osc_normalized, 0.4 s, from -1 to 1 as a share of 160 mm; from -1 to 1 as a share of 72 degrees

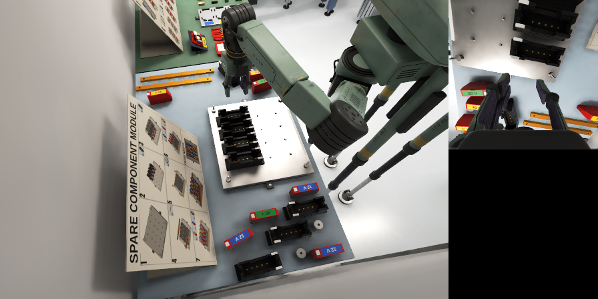R 595 -79 975, 0 1 -100, 98 19 0, 50. Base. Camera 734 491 1596, -8 -48 -87, -98 19 -2

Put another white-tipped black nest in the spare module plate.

[-0.052, -0.682, -0.002, -0.001, 0.002, 0.068, 0.16, 0.000, 0.000, 0.000]
